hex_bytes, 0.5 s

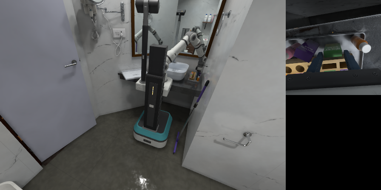R 741 646 1452, 0 100 -1, -45 -1 -89, 54. Base. Camera 1434, 2 56 83, 100 -3 0

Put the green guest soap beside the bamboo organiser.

8007FA886800800800A66800800800
